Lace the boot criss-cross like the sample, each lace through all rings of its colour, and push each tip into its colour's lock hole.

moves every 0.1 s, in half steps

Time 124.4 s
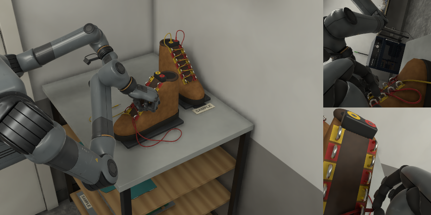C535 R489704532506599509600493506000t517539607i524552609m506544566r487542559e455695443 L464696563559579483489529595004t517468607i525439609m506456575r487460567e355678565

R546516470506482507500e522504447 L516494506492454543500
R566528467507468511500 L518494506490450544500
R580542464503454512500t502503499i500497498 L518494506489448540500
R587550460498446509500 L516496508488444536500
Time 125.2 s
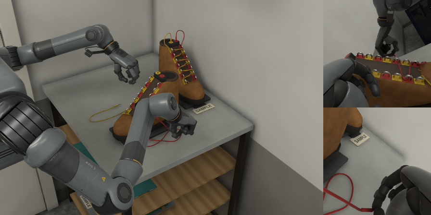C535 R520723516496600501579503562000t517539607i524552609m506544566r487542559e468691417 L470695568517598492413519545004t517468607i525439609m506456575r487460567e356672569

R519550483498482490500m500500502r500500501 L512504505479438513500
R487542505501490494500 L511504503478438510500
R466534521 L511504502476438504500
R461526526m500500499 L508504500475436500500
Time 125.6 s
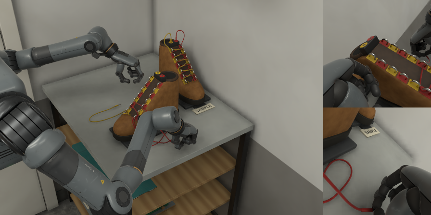C535 R519732516500600500572500569000t517539607i524552609m506544568r487542560e466693416 L472695568516597483401516497004t517468607i525439609m506456575r487460567e354675567

R470520520t502502499r500500499 L506504501474436496500
R482516513t501501499i500498499 L503504497475438490500
Rt500501500i500499500m500500501r500500501 L501506496477440483500e484564442
R496502501t500499500i500501500r500500501 L499508494478442477500
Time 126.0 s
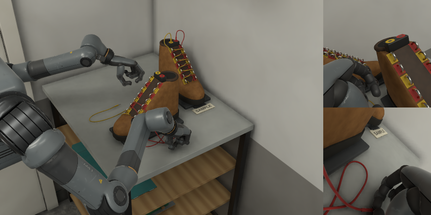C535 R515736519500600500573500569000t517539607i524552609m506544567r487542560e464694418 L474696568533591476415517450004t517468607i525439609m506456575r487460567e351686558

Rt500498500i500502500 L494510493479448466500
R496498501t500497500i500503500 L491512490481456457500
R492496502t500495500i501506500m500500501r500500501 L487514491486470450500
R484494502t500493500i501509500m500500504r500499503 L484514492491486445500
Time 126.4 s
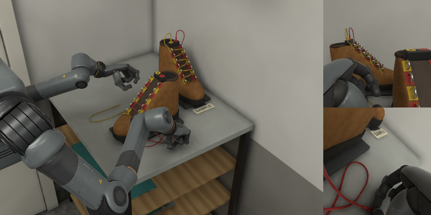C535 R514736519500600500573500569000t517536607i525555609m506544568r487542561e464695418 L473698566566572479443530423004t517468607i525439609m506456575r487460567e344701536

R474494504t500495500m500500505r500499505 L482516492496502443500
R471496507m500500504e497502497 L484516492499516447500
R479498507i500501500m500500503r500500503 L488518493501530452500
R490500502 L493518496501534463500
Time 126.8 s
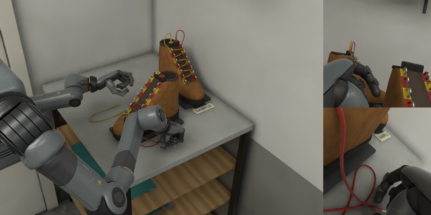C535 R509735520500600500573500569006t517531607i525562609m506544574r487541566e463695417 L471700563586541469450549428004t517468607i525439609m506456575r487460567e334701531

L501518498500526475500
R500500500 L509516496501518485500
L513510493
L509506496
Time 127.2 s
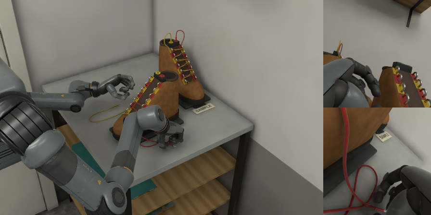C535 R508735520500600500573500569006t517531607i525562609m506544575r487541566e463695417 L472703562585530457448556436004t517468607i525439609m506456575r487460567e334696543

L503502497
hold
hold
hold
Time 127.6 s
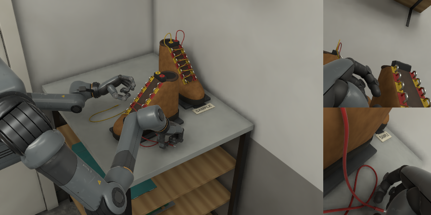C535 R508735520500600500573500569006t517531607i525562609m506544575r487541566e463695417 L472703562585531457447556436004t517468607i525439609m506456575r487460567e335696542

hold
hold
hold
hold
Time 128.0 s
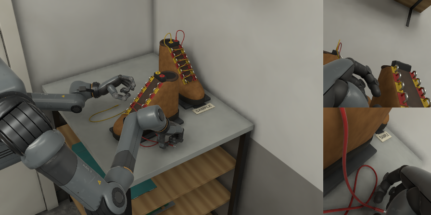C535 R508735520500600500573500569006t517531607i525562609m506544575r487541566e463695417 L472703562585531457447556436004t517468607i525439609m506456575r487460567e335696542

hold
hold
hold
hold
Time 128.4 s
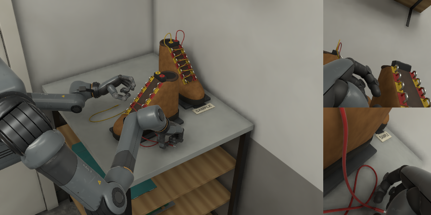C535 R508735520500600500573500569006t517531607i525562609m506544575r487541566e463695417 L473703562585531457447556436004t517468607i525439609m506456575r487460567e335696542

hold
hold
hold
hold
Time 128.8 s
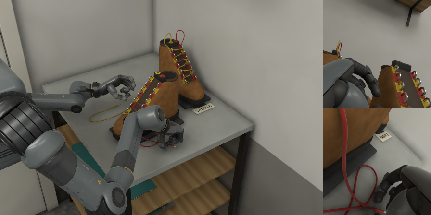C535 R508735520500600500573500569006t517531607i525562609m506544575r487541566e463695417 L473703562585531457447556436004t517468607i525439609m506456575r487460567e335696542

hold
hold
hold
hold
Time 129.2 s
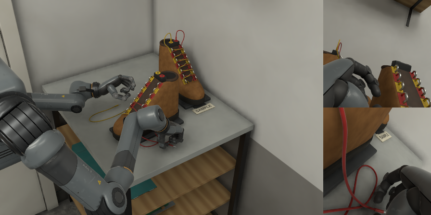C535 R508735520500600500573500569006t517531607i525562609m506544575r487541566e463695417 L473703562585531457447556436004t517468607i525439609m506456575r487460567e335696542

hold
hold
hold
hold
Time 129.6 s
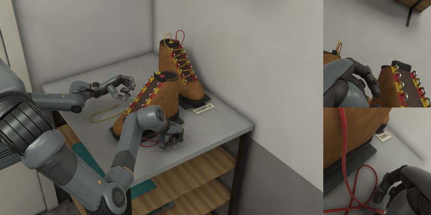C535 R508735520500600500573500569006t517531607i525562609m506544575r487541566e463695417 L473703562585531457447556436004t517468607i525439609m506456575r487460567e335696542

hold
hold
hold
hold
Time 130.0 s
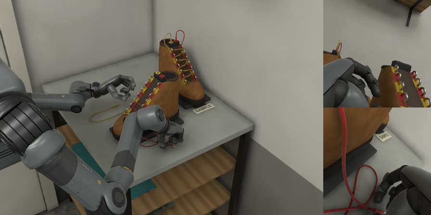C535 R508735520500600500573500569006t517531607i525562609m506544575r487541566e463695417 L472703562585531457447556436004t517468607i525439609m506456575r487460567e335696542

hold
hold
hold
hold
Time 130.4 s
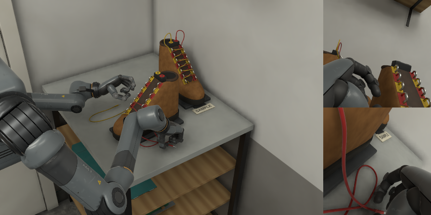C535 R508735520500600500573500569006t517531607i525562609m506544575r487541566e463695417 L472703562585531457447556436004t517468607i525439609m506456575r487460567e335696542

hold
hold
hold
hold
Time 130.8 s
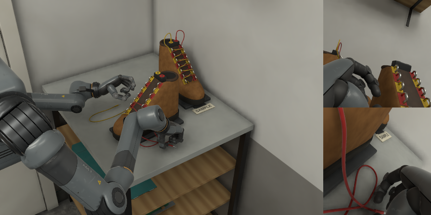C535 R508735520500600500573500569006t517531607i525562609m506544575r487541566e463695417 L472703562585531457447556436004t517468607i525439609m506456575r487460567e335696542

hold
hold
hold
hold
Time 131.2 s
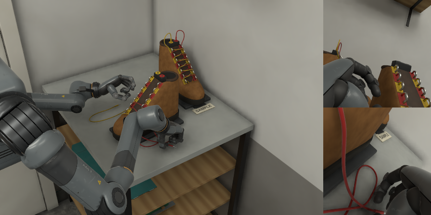C535 R508735520500600500573500569006t517531607i525562609m506544575r487541566e463695417 L473703562585531457447556436004t517468607i525439609m506456575r487460567e335696542

hold
hold
hold
hold
